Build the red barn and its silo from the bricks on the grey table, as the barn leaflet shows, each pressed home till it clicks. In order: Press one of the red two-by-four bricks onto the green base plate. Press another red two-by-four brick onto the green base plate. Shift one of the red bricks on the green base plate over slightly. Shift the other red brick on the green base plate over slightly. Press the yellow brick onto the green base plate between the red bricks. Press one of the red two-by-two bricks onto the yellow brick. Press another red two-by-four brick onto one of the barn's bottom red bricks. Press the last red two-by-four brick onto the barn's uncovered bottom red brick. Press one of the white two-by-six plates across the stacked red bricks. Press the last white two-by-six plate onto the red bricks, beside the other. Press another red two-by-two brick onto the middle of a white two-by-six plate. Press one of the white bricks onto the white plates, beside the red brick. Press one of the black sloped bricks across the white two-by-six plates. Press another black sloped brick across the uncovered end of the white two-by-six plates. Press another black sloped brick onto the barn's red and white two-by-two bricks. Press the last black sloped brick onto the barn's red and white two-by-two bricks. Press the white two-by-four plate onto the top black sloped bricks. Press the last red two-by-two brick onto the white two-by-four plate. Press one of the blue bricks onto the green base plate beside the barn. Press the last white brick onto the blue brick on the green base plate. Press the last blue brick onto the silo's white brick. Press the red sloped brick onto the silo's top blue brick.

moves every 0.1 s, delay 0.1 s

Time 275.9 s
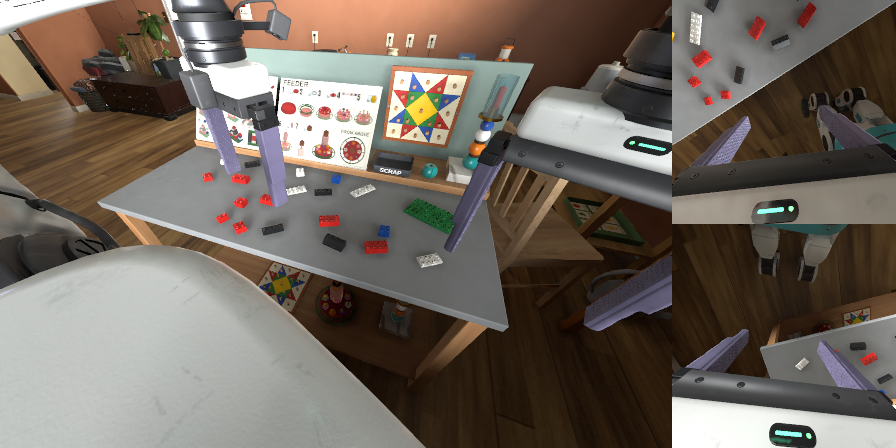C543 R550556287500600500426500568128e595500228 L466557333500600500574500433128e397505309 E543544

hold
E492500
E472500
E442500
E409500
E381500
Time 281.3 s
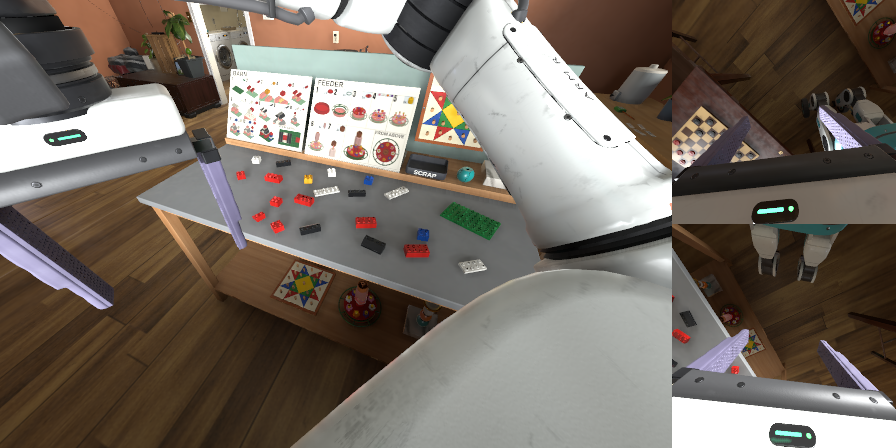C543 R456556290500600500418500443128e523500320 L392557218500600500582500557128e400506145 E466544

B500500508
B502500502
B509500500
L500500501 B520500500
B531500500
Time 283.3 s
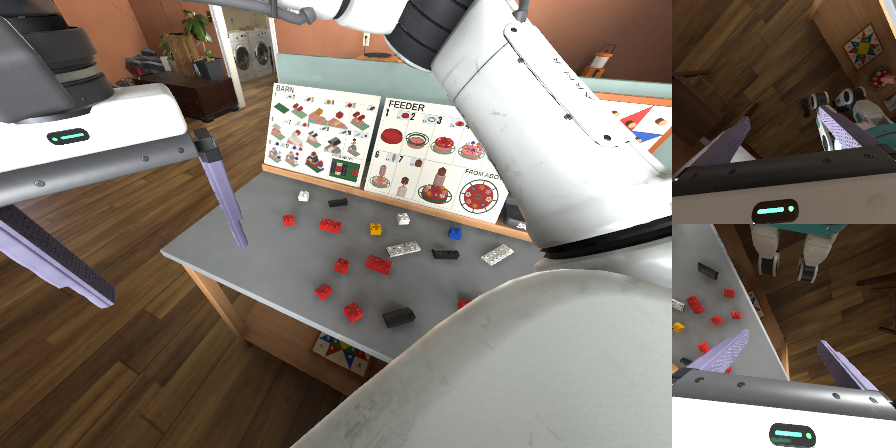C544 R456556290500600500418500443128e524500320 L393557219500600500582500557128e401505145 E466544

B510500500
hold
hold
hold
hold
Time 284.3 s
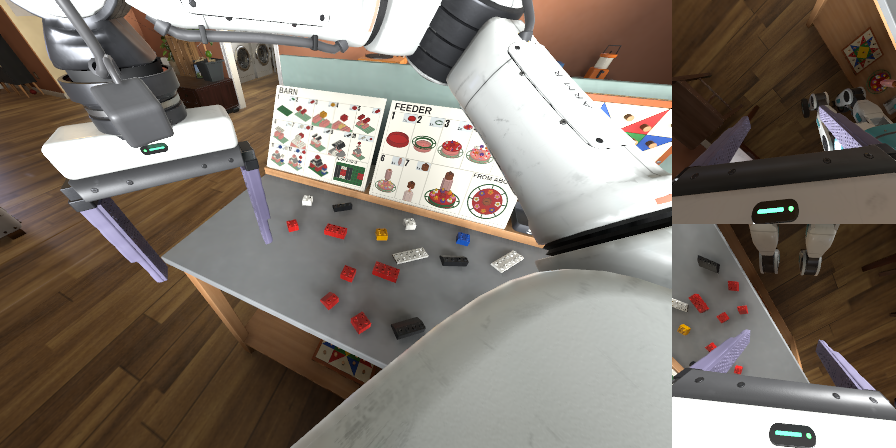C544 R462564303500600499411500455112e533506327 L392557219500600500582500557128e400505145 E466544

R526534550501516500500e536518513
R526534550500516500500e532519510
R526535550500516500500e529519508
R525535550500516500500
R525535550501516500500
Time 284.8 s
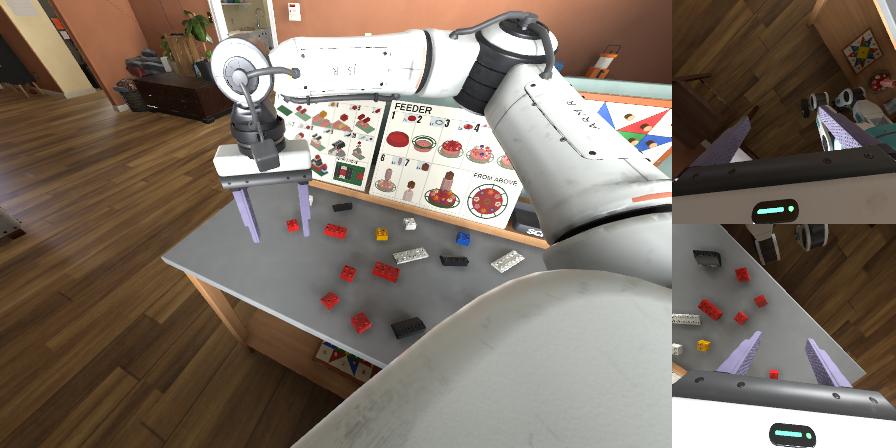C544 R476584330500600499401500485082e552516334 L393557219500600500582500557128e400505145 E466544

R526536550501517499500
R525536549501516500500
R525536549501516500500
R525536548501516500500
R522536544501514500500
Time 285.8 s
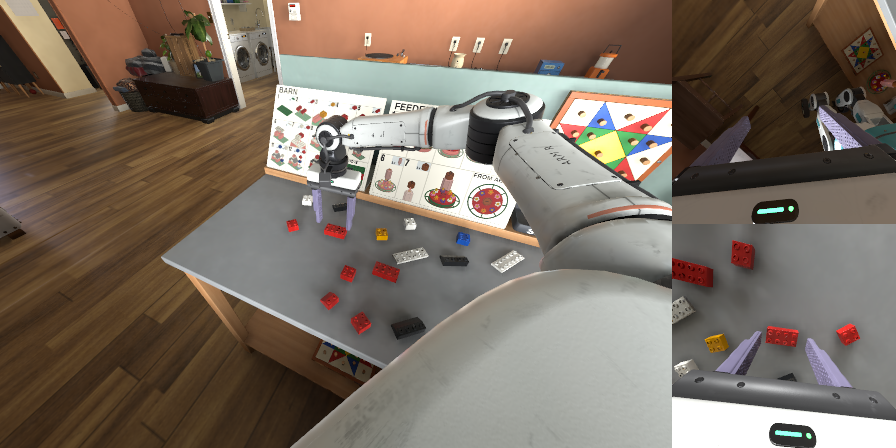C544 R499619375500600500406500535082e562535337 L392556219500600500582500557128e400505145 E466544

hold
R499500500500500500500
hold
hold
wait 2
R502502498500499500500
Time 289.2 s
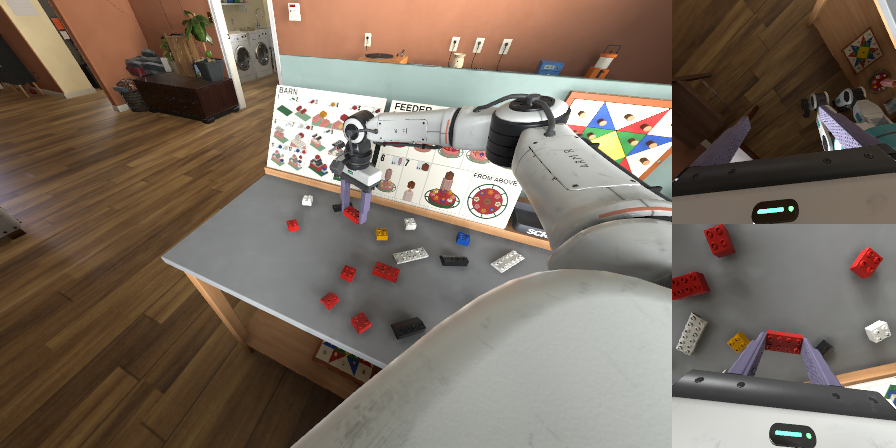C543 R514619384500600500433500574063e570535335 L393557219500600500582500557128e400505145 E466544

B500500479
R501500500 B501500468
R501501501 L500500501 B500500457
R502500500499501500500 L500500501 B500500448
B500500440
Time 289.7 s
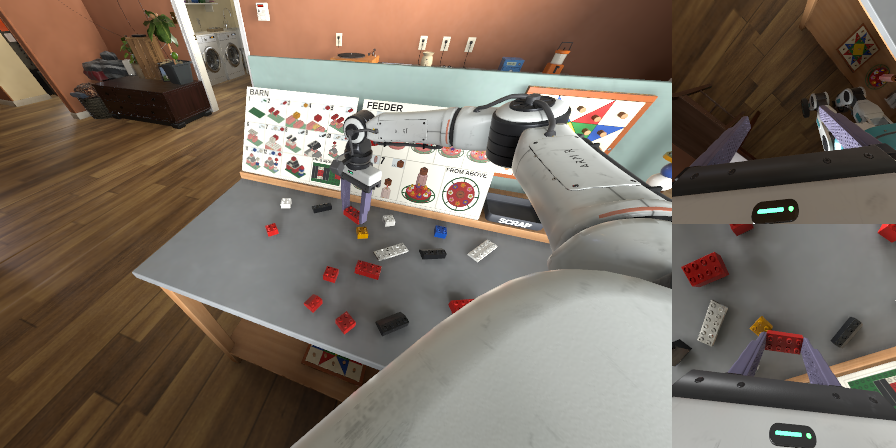C544 R514619384500600500433500574063e567535337 L393557219500600500582500557128e402505143 E466544

L500500501 B500500433
B500500428
R501500500 B500500424
B500500422
B500500422
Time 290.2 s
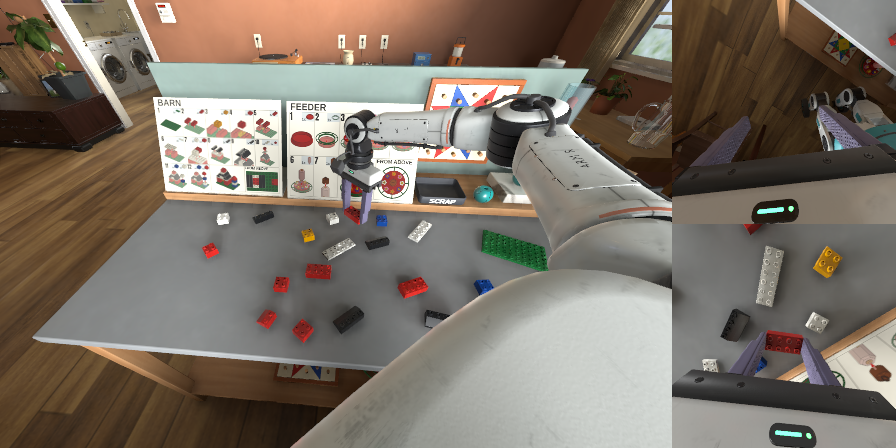C543 R515619383500600500433500575063e566535337 L392557219500600500582500557128e403505143 E466544

B500500423
B500500426
B500500430
B500500436
B500500443
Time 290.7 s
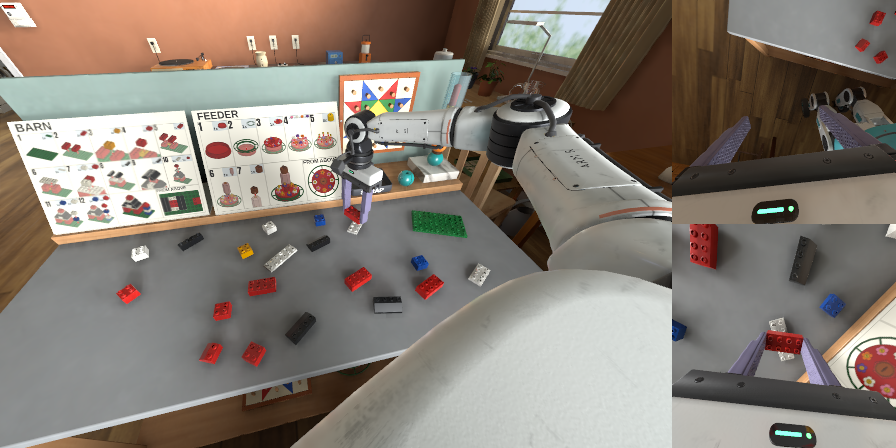C544 R515619383500600500433500575063e567535337 L392557219500600500582500557128e402505143 E466544

R499500500 B500500452
B500500462
R499500500 L500500499 B500500472
R499500500 B500500483
R498500500500499500500 L500500499
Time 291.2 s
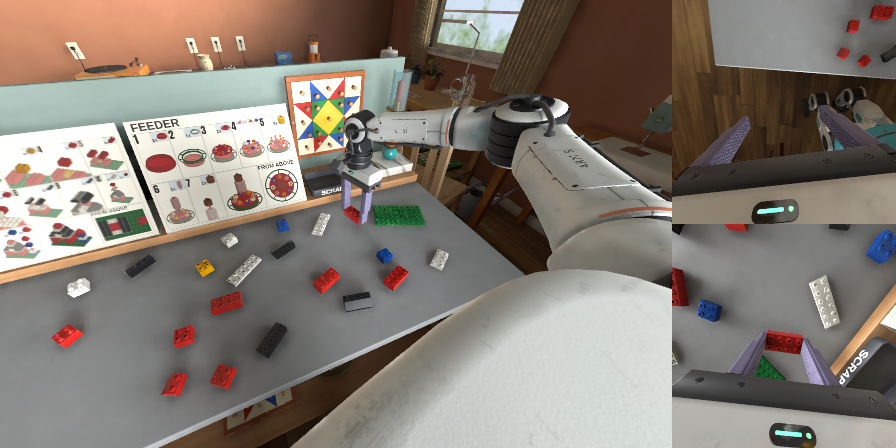C544 R514619383500600500433500575063e569535336 L392556219500600500582500557128e401505145 E466544

hold
hold
hold
R502500501500502500500
R512499507500512500500
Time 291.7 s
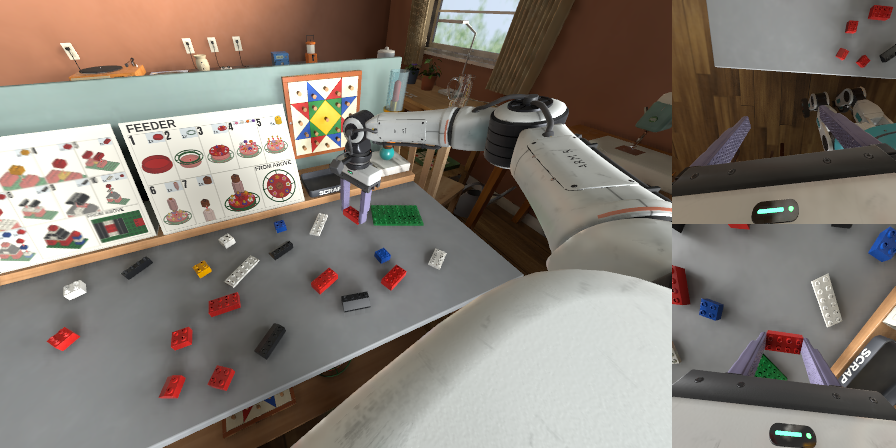C543 R514619384500600500433500574063e569535336 L393557219500600500582500557128e400505146 E466544

R524498515500522500500
R532497520500530500500
R536498521500534500500
R534500520500532500500
R529503518500527500500
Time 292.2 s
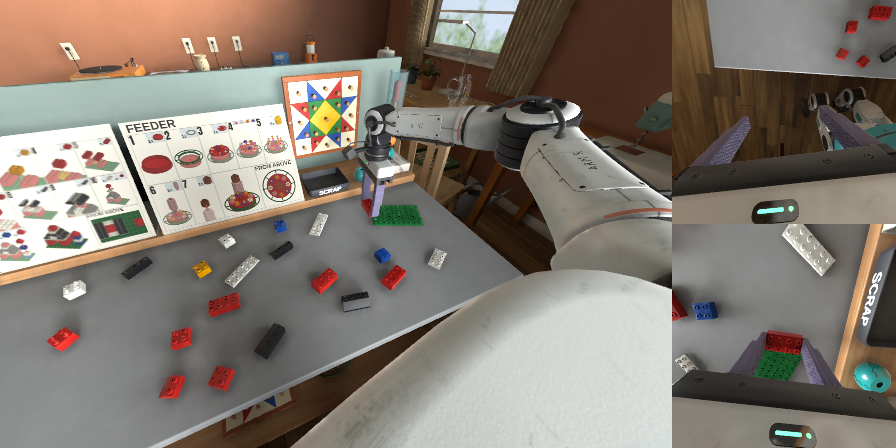C543 R529618392500600499476501597063e573536335 L393556219500600500582500557128e400505146 E466544

R519508512501518499500
R510512506501510499500
R504511502
R501507501
R500503501
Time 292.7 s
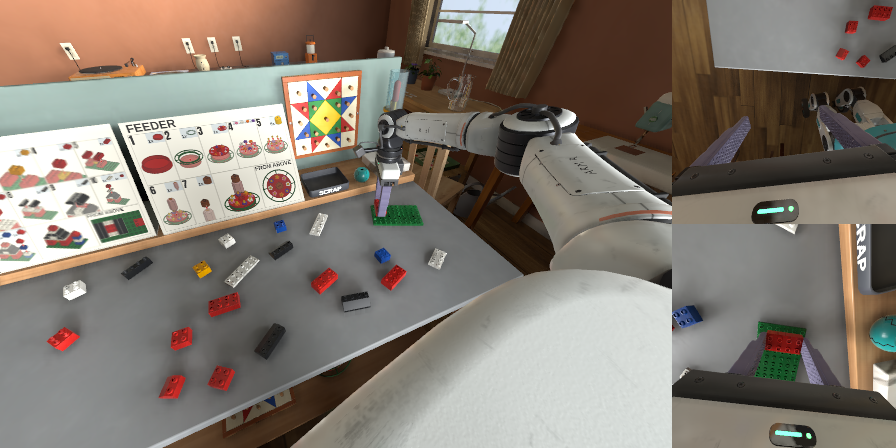C543 R536622397500600500500500600063e574538334 L393556219500600500582500557128e400505146 E466544

R500502500
hold
hold
hold
R501493499
R503488497
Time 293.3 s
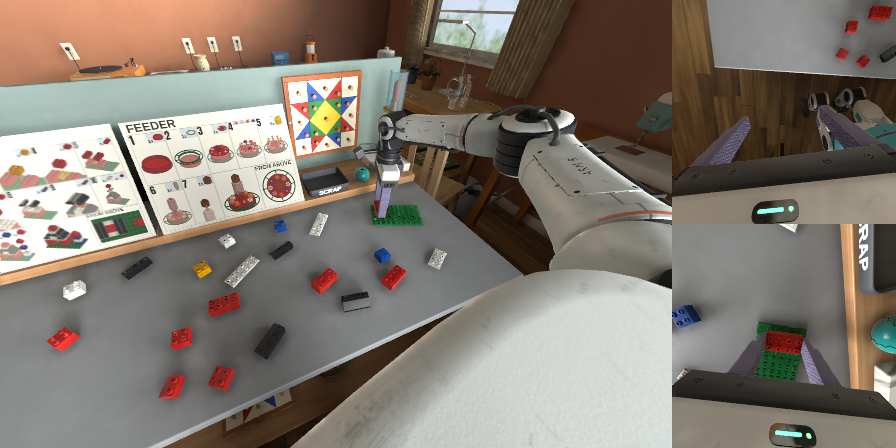C543 R536623397500600500499500600063e574539334 L393556219500600500582500557128e400505146 E466544

R504494496
R505504496
R503508497
R501507499
R500504500
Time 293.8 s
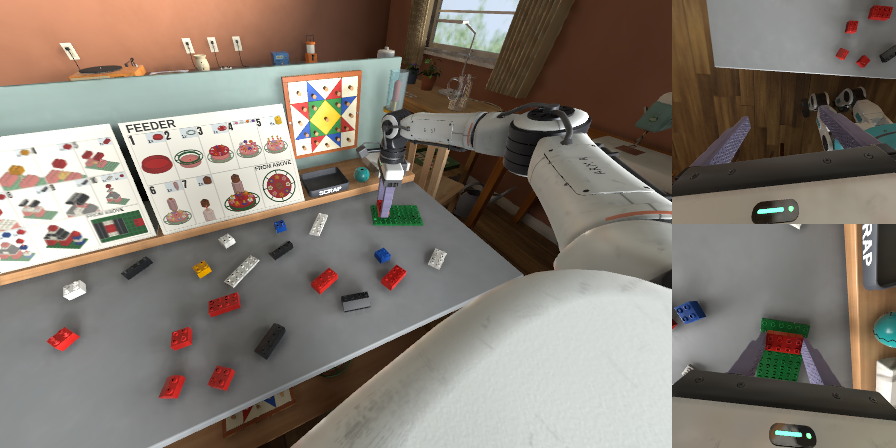C544 R538622395500600500499500600063e577538333 L393556219500600500582500557128e400505146 E466544

R499502500
hold
hold
hold
R500501500
R500502500
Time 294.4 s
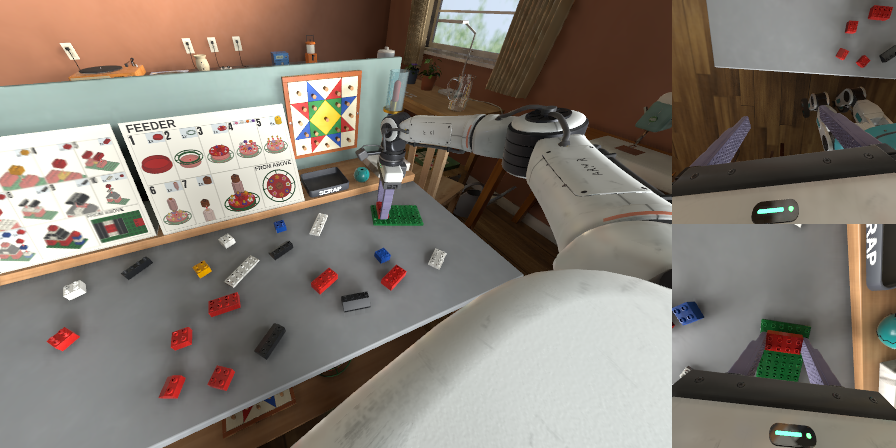C543 R538623395500600500499500600063e577539334 L393556219500600500582500557128e400505146 E466544

R500503500
R500503500
R500503500
R500504500
R500507500
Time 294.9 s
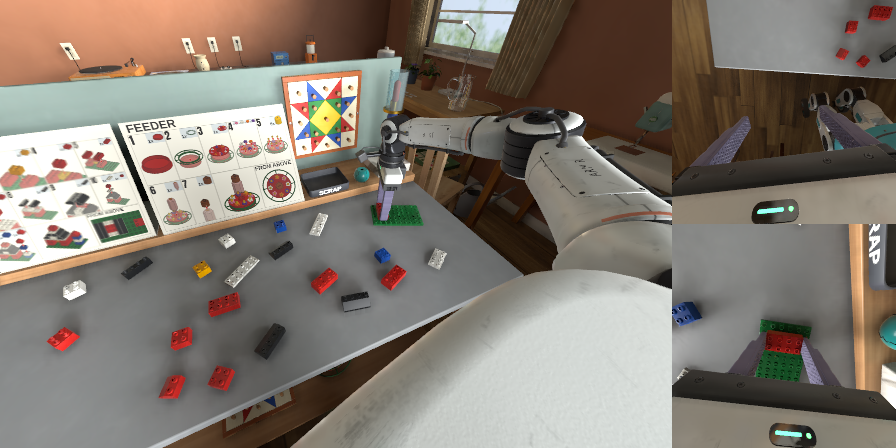C543 R538625395500600500499500600063e577539334 L393556219500600500582500557128e400505146 E466544

R501510500
R501515500
R501519500
R501517500
R501517500
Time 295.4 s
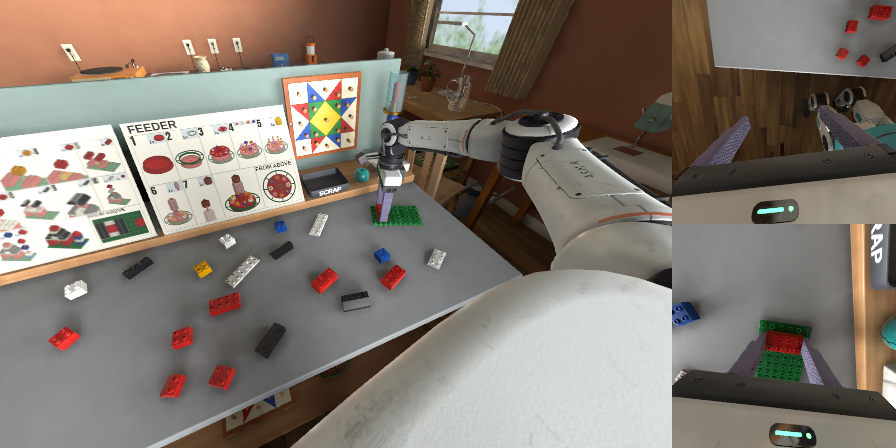C543 R538626396500600500499500600063e576540335 L393557219500600500582500557128e400505147 E466544

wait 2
R501509500
R501502500499501500511
R501500500
R501500499500500500500
hold
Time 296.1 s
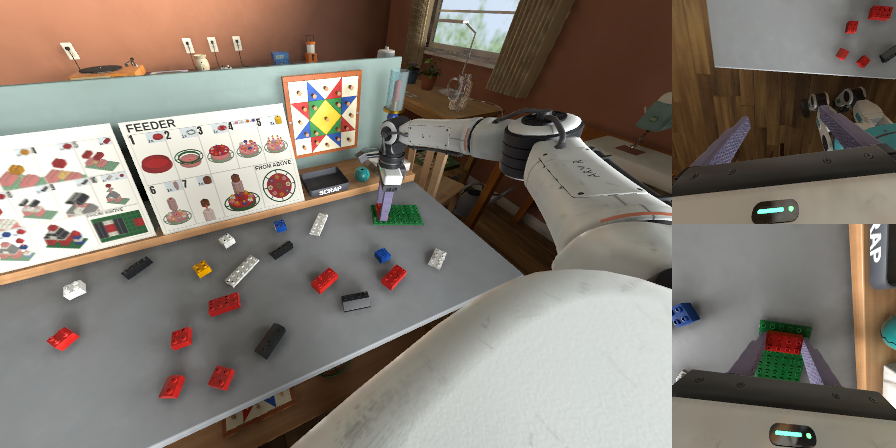C544 R538626395500600500500500600063e576540334 L393556219500600500582500557128e400505145 E466544

R500500500
hold
R499497500
R500483498e503489499 Le500500500
R500470493500503500500
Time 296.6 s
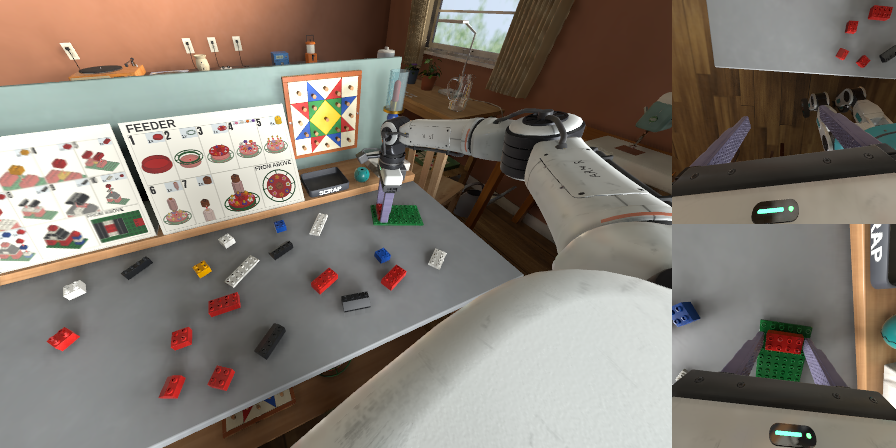C543 R538625395500600500500500600074e577540334 L393556219500600500582500557128e400505146 E466544

R500474473500510500500
R501486453499518500500
R501493443499522500508
R501496439499523500500
R500499436499524500500
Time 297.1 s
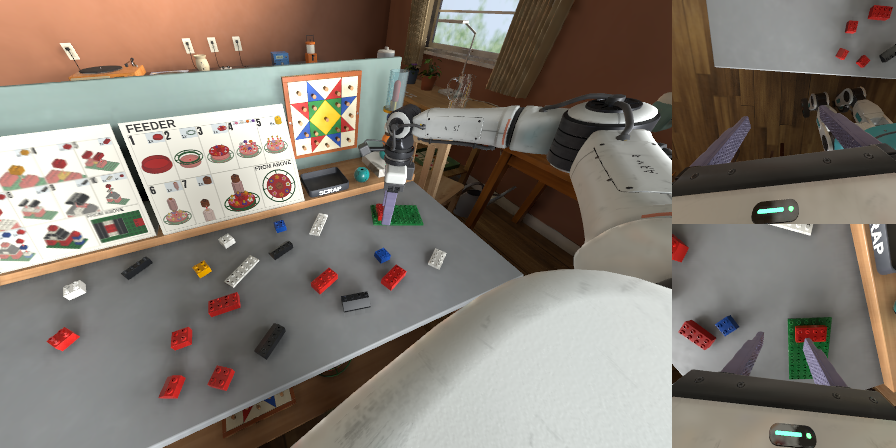C543 R538615378500600500523500597074e592534327 L392556219500600500582500557128e400505146 E466544

R500501435499524500500
R500504436499523500500
R500507442499522500500
R501510451499519500500
R501512466499513500500
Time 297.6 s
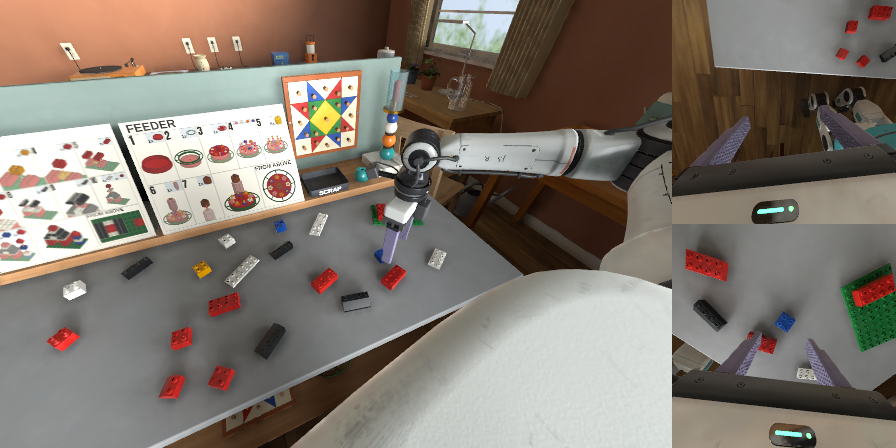C543 R538616345500600501561499579082e607537316 L393556219500600500582500557128e400505146 E466544

R500511481499507500500
R500507492
hold
hold
hold
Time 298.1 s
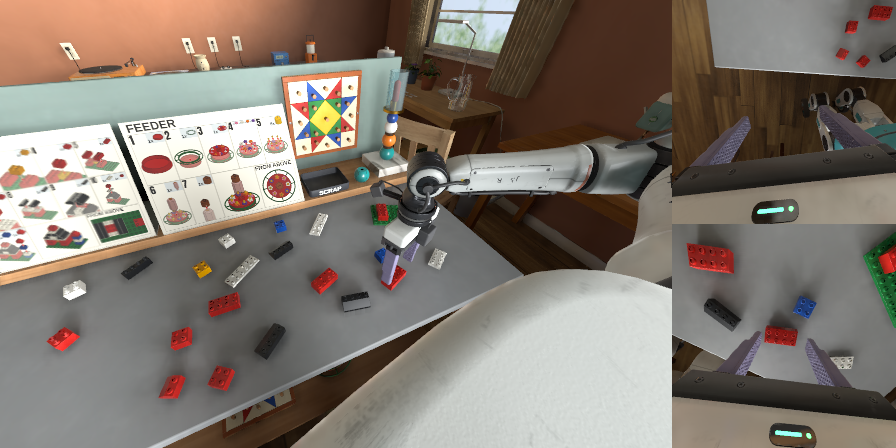C543 R539620335500600500571500570082e609538314 L393556219500600500582500557128e401505146 E466544

R497503498
R496507496
R497513497
R499517499
R500514500
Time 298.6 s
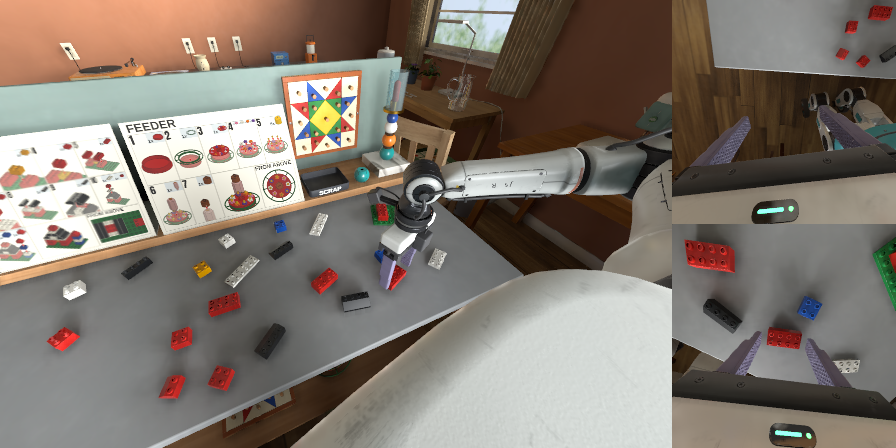C543 R537624334500600500571500571082e608538315 L393556219500600500582500557128e401505146 E466544

R500508500500500501460
R500503500500500501460
R500501500500500500460
R500500500500500500460
R500500500500500500490
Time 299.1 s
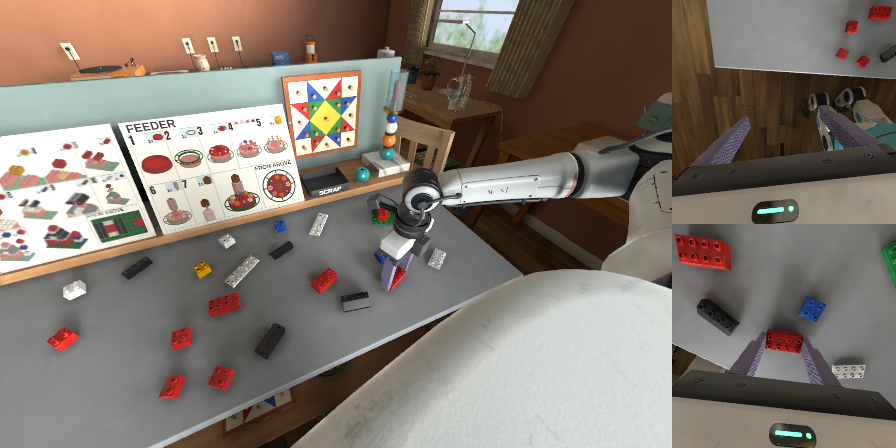C543 R537627333500600500571500571063e607539315 L393556219500600500582500557128e400505146 E466544

R500500500500500500490
R500497500500500500490
R500482502500499500500
R502468507500497500500
R507471527500490500500
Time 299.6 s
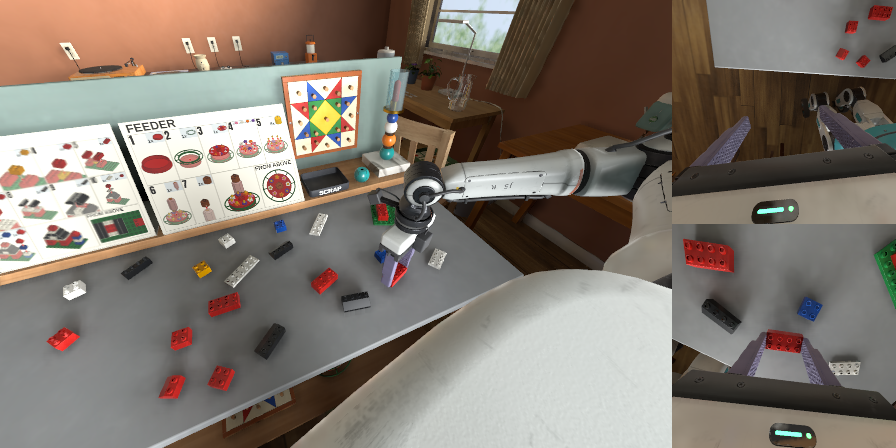C544 R537622334500600500570500571063e608538315 L393556219500600500582500557128e400505145 E466544

R513482547500483499500
R516490557499480499500e491494508
R516495558500479500500e488493510
R516498558501478500500e486495512
R516501558502478500500e482496515
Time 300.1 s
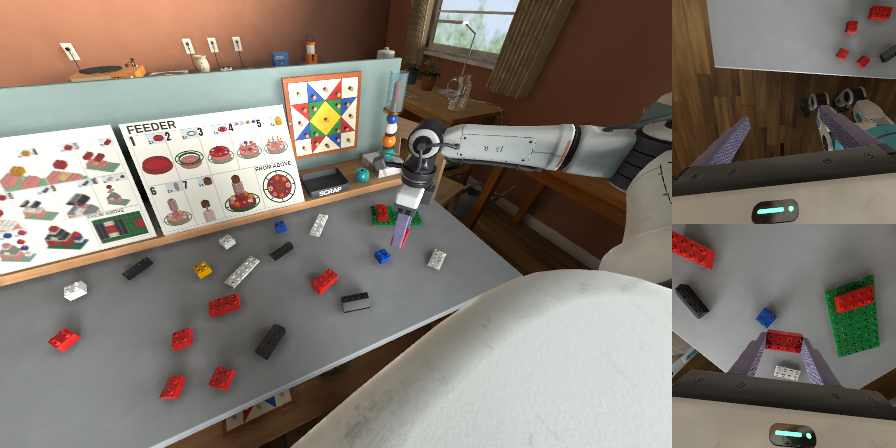C543 R545615360500600498543502590063e606536317 L393557219500600500582500557128e400505146 E466544

R516503558501479500500
R515505557501479500500
R514509551502481499500
R512512543502484499500
R508515528501489499500
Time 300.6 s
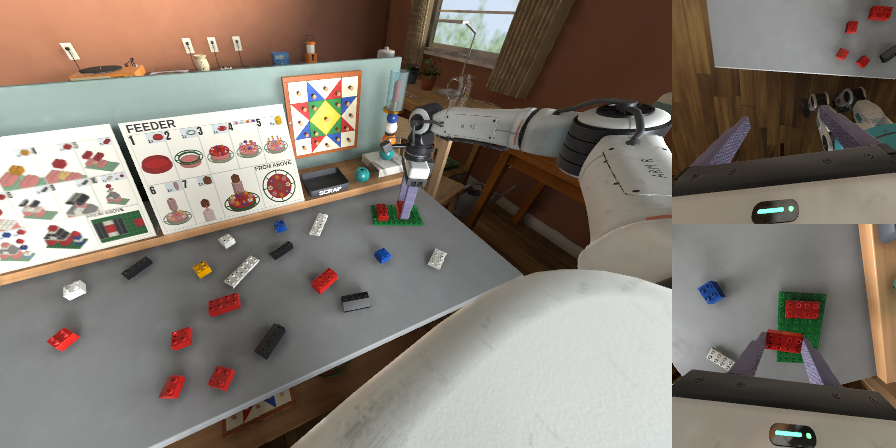C543 R553617389500600499507501600063e593535326 L393557219500600500582500557128e401505145 E466544

R504516514501494500500
R501513505
R500508501
R499504500
R500502500
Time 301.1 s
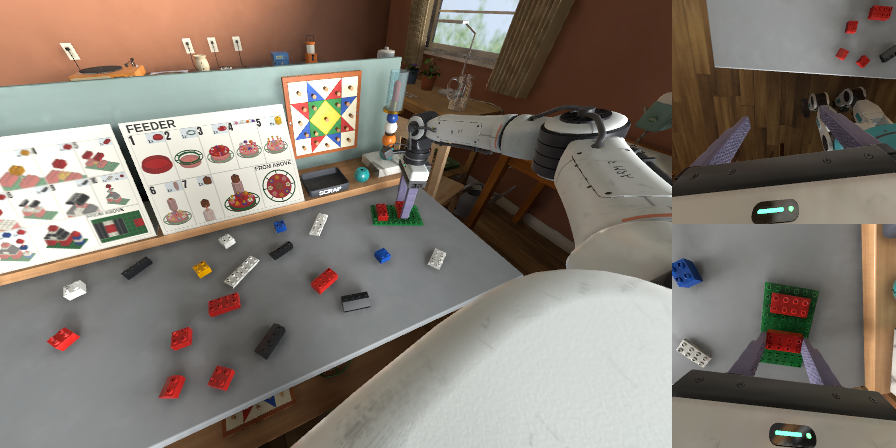C543 R554623395499600500499500600063e586538330 L393557219500600500582500557128e400505146 E466544

hold
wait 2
R500501499
R501502500500501499500
R501503500
R500503500
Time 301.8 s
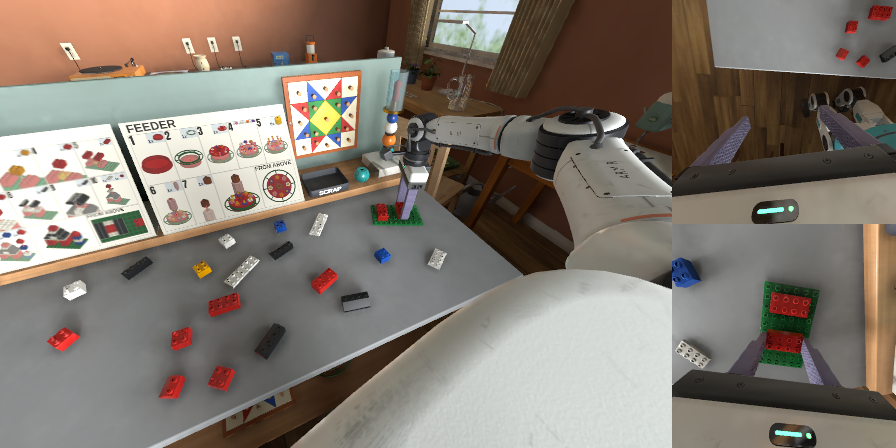C543 R554624395500600500500500600063e586538330 L393557219500600500582500557128e400505146 E466544

R500504500
R500505500
R500507500
R500511500
R501515500
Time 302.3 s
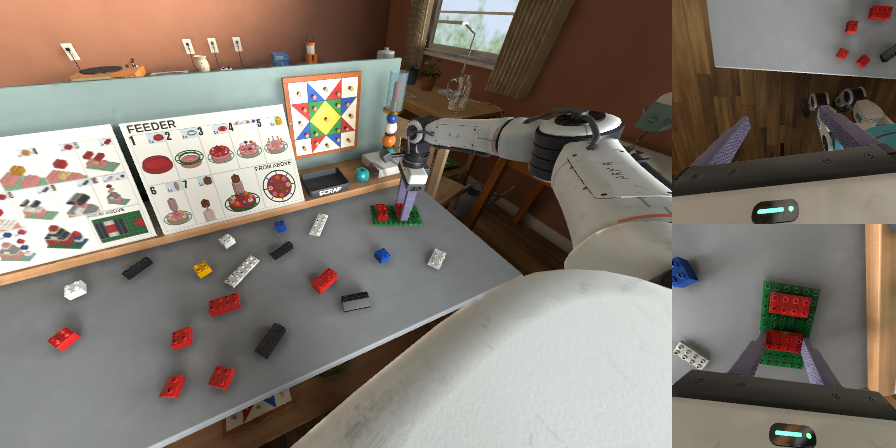C543 R554625396500600500500500600063e586539331 L393557219500600500582500557128e401505146 E466544

R501519500
R501518500
hold
hold
R501509500
R501502500500500500511
